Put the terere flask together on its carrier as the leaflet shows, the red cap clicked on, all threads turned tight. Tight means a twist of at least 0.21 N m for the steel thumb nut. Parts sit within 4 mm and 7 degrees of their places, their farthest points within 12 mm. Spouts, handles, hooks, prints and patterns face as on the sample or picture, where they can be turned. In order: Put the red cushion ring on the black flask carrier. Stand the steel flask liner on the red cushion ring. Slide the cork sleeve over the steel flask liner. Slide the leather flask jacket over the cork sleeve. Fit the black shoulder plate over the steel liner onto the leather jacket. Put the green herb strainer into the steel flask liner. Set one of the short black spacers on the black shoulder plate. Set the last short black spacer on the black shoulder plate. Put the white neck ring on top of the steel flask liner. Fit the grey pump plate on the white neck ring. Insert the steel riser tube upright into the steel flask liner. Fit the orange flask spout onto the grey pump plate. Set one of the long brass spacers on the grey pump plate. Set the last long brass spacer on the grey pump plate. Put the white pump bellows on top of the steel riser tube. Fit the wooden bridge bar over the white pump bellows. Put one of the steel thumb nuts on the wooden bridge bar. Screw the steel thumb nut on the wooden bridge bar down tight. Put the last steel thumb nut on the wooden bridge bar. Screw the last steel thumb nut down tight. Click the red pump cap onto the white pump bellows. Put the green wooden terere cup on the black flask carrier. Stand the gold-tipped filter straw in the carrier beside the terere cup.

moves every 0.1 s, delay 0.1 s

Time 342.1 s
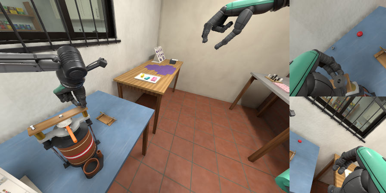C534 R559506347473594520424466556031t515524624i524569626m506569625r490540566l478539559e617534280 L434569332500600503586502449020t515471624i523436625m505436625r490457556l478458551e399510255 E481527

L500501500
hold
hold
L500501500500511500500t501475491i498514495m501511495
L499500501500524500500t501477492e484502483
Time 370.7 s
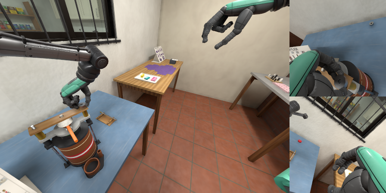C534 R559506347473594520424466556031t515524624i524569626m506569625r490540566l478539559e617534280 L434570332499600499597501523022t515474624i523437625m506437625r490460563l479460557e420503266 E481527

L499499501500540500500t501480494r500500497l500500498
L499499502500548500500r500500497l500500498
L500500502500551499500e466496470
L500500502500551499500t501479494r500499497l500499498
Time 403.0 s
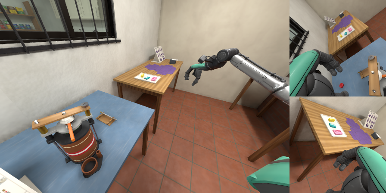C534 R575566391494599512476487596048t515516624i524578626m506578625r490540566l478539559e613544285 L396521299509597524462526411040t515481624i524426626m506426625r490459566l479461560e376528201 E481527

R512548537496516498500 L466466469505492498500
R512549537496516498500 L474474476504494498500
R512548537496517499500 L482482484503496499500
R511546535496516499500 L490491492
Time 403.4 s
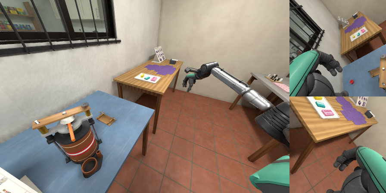C534 R580586407498600506498494600048t515516624i524578626m506578625r490540566l478539559e603550296 L384508288510594532472534410040t515481624i524426626m506426625r490459566l479461560e377530194 E481527

R510542533496514499500
R508534526497512499500
R505525519498509499500
R502513510499505499500
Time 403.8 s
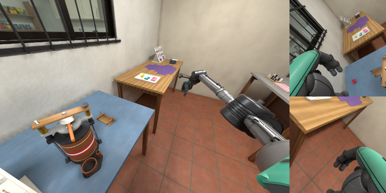C534 R585602418499600500517500598048t515516624i524578626m506578625r490540566l478539559e584552308 L382507287510594533473534410040t515481624i524426626m506426625r490459566l479461560e377530193 E481527

R500504504
hold
hold
hold
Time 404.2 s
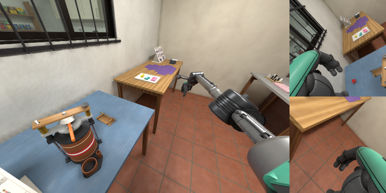C534 R585604420500600500520500598048t515515624i524578626m506578625r490540566l478539559e574550313 L382507287510594533473534410040t515481624i524426626m506426625r490459566l479461560e377530194 E481527

hold
hold
R499499500
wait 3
B500499501
B500498505
B500495512
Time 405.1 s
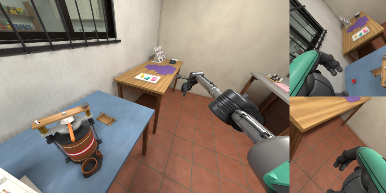C534 R585604420500600500520500598048t515515624i524578626m506578625r490540566l478539559e574550313 L382507287510594533473534410040t515481624i524426626m506426625r490459566l479461560e377530194 E481527

L501499500 B501492519
B501489526
B501487533
B500485540
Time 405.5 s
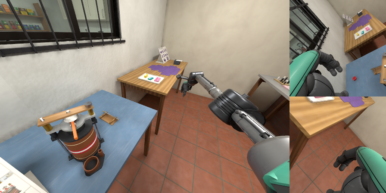C534 R585604421500600500520500598048t515515624i524578626m506578625r490540566l478539559e574550313 L382507287510594533473534410040t515481624i524426626m506426625r490459566l479461560e377530194 E481527

B501482546
B501479552
B501477557
R501501501 B501475562
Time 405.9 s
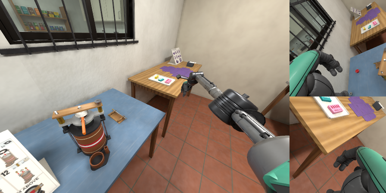C534 R585604421500600500520500598048t515515624i524578626m506578625r490540566l478539559e574550313 L382507287510594533473534410040t515481624i524426626m506426625r490459566l479461560e377530194 E481527

B502473567
B502472572
B503470576
B503469579
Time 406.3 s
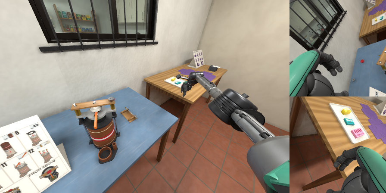C534 R585604421500600500520500598048t515515624i524578626m506578625r490540566l478539559e573550313 L382507287510594533473534410040t515481624i524426626m506426625r490459566l479461560e377530194 E481527

B503467582
B502467584
B503466586
B503466587
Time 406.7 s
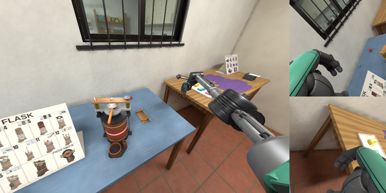C534 R585604421500600500520500598048t515515624i524578626m506578625r490540566l478539559e573550313 L382507287510594533473534410040t515481624i524426626m506426625r490459566l479461560e377530194 E481527

B503465587
B503466587
B503466586
B503467585
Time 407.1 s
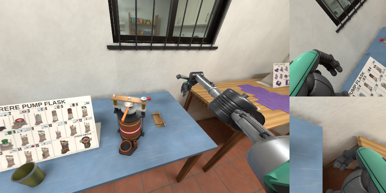C534 R585604421500600500520500598048t515515624i524578626m506578625r490540566l478539559e573550313 L382507287510594533473534410040t515481624i524426626m506426625r490459566l479461560e377530194 E481527

B503467583
B503468580
B502469577
B502471573
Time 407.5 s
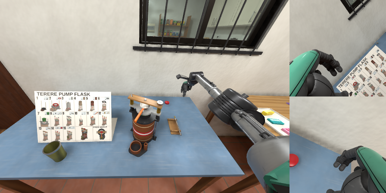C534 R585604421500600500520500598048t515515624i524578626m506578625r490540566l478539559e573550313 L382507287510594533473534410040t515481624i524426626m506426625r490459566l479461560e377530194 E481527

B502473569
B502475565
B501476560
B501478554
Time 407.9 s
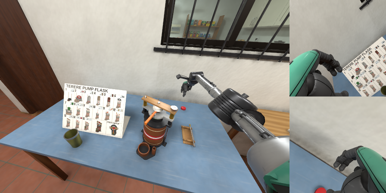C534 R585604421500600500520500598048t515515624i524578626m506578625r490540566l478539559e573550313 L382507287510594533473534410040t515481624i524426626m506426625r490459566l479461560e377530194 E481527

B501481548
B501484542
B500486535
B500488529
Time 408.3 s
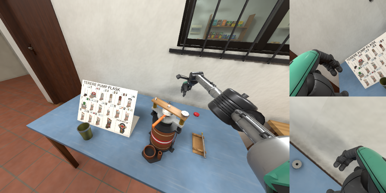C534 R585604421500600500520500598048t515515624i524578626m506578625r490540566l478539559e573550313 L382506287509594533473534410040t515481624i524426626m506426625r490459566l479461560e377530194 E481527

B500491522
B500494515
B500497507
hold
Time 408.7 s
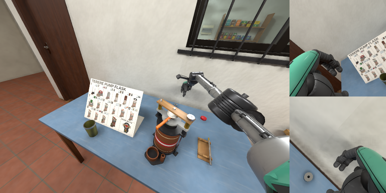C534 R585604421500600500520500598048t515515624i524578626m506578625r490540566l478539559e573550313 L382507287509594533473534410040t515481624i524426626m506426625r490459566l479461560e377530194 E481527

hold
hold
hold
hold
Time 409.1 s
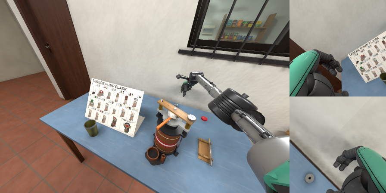C534 R585604421500600500520500598048t515515624i524578626m506578625r490540566l478539559e574550313 L382507287510594533473534410040t515481624i524426626m506426625r490459566l479461560e377530194 E481527

R500504500e501505500 L500503501
R499512500e504517500 L499511502e498512504
R500521500499500500500e506529500 L499520502499500500500e498522506
R500527501e508537501 L499527502e498528505
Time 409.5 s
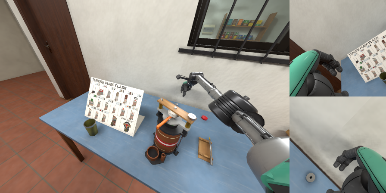C535 R585605420500600500520500598048t515515624i524578626m506578625r490540566l478539559e574550312 L382508287510594533473534410040t515481624i524426626m506426625r490459566l479461560e377530194 E481527

R500528501e509540500 L500526502e498529504
R500523501e509537500 L500523501e498526504
R501518500e509534500 L500519499e498524504
R500517499e508534500 L500517497e498524505
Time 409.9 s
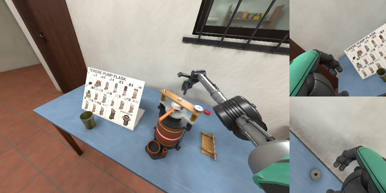C537 R587606415500600499521501598048t515515624i524578626m506578625r490540566l478539559e579555306 L384508283509594532473533410040t515481624i524426626m506426625r490459566l479461560e378530191 E481527

R500516499e507535500 L501517498e498524505
R500511500e506534501 L501513498e497525511
R500502500e503524501 L501504497501500500500e496519512
R500497500501500500500e500510500 L501499497
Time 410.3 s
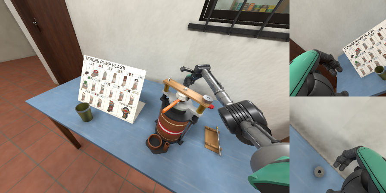C540 R590600409500600499521501598048t515515624i524578626m506578625r490540566l478539559e584558301 L386502277509594532472534410040t515481624i524426626m506426625r490459566l479461560e378529189 E481527

Re499500499 Le500500501
hold
hold
R493502506500499500500
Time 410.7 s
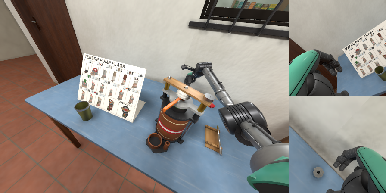C540 R590599409500600500521500598048t515515624i524578626m506578625r490540566l478539559e585561301 L386501277509594533472534410040t515481624i524426626m506426625r490459566l479461560e377531191 E481527

R487502510500498500500
R482504511500498500500
R482508510500498499500
R489514507500498499500
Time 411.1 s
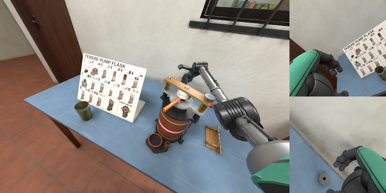C540 R584600413500600500519500598048t515515624i524578626m506578625r490540566l478539559e580559304 L386502277509594533472534410040t515481624i524426626m506426625r490459566l479461560e378531190 E481527

R496516502
R500512500
hold
hold
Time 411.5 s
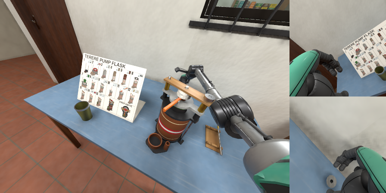C540 R582605414500600500517500598048t515515624i524578626m506578625r490540566l478539559e576558305 L386502277509594533472534410040t515481624i524426626m506426625r490459566l479461560e377531190 E481527

hold
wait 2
R501500499
hold
hold
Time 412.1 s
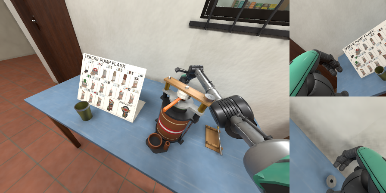C540 R582605414501600500517500598048t515515624i524578626m506578625r490540566l478539559e576558305 L386502277510594533472534410040t515481624i524426626m506426625r490459566l479461560e378531190 E481527

R500500499
hold
hold
R504509501
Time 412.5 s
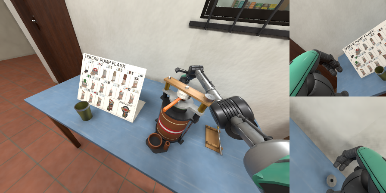C540 R582606414501600500517500598048t515515624i524578626m506578625r490540566l478539559e577559305 L386502277510594533472534410040t515481624i524426626m506426625r490459566l479461560e378531190 E481527

R506518501
R504521500
R502518500
R501511500
